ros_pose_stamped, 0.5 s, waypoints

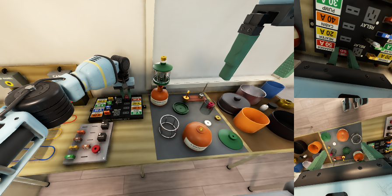R 364 -231 363, 0 0 -100, 0 100 0, 110. L 670 80 48, -1 -1 -100, 1 100 -1, 28. Base. Camera 210 -7 453, 73 -6 -68, -8 -100 0
right_pose: {position: {x: 0.3642, y: -0.2311, z: 0.3627}, orientation: {x: 0.000, y: 1.000, z: 0.000, w: 0.000}}
right_gripper: {position: 0.1100}
left_pose: {position: {x: 0.6696, y: 0.0802, z: 0.0484}, orientation: {x: -0.007, y: -1.000, z: 0.005, w: 0.003}}
left_gripper: {position: 0.0276}
base: {forward: 0.0000, left: 0.0000, turn_left: 0.000}

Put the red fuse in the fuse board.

right_pose: {position: {x: 0.3651, y: -0.2311, z: 0.3625}, orientation: {x: 0.000, y: 1.000, z: 0.000, w: 0.000}}
left_pose: {position: {x: 0.6705, y: 0.0810, z: 0.0240}, orientation: {x: -0.007, y: -1.000, z: 0.005, w: 0.003}}
left_gripper: {position: 0.0000}
base: {forward: 0.0001, left: -0.0001, turn_left: 0.000}
